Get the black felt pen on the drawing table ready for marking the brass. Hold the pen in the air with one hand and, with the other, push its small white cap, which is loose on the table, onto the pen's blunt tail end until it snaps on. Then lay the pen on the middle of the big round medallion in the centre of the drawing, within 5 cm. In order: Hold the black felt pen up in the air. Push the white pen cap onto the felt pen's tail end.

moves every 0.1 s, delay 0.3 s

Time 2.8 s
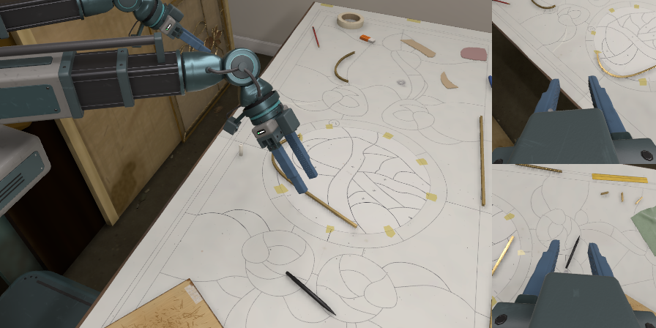C544 R529646389551575459449489415040e472599411 L476642505567570526541495409040e409599481

R502492483501510494500 L524489477503505495500
R501494487500508496500 L518491483502504497500
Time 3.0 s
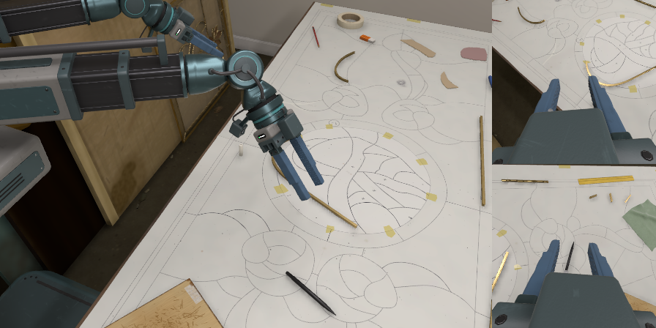C544 R530644383551573454438493422040e473599409 L485639497572565525535497406040e414599475

R500495492500505497500 L510494490502503498500
L503496495
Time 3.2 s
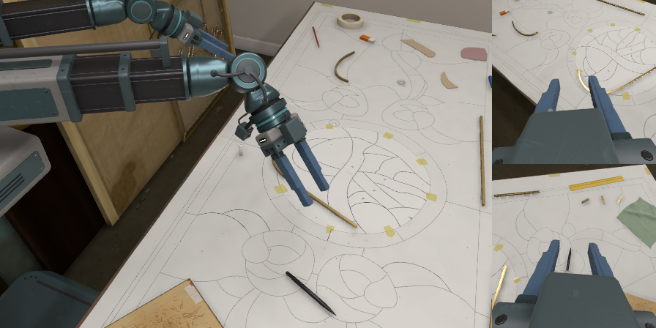C544 R531643379550570450431498428040e475599408 L491637491575561524531499405040e419599470

L499498499500500499500
R499498500
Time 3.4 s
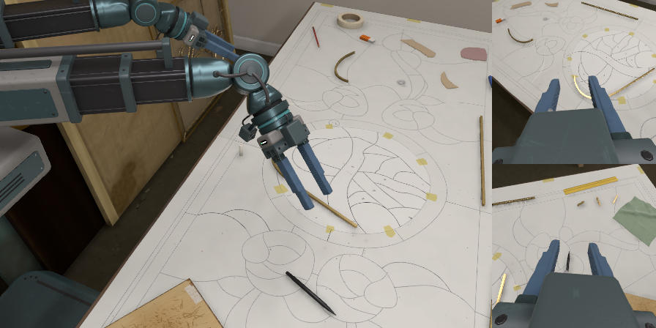C544 R532642376549569447427499432040e476598407 L495636488577560523529500404040e421598468

hold
R499500500 L499499500
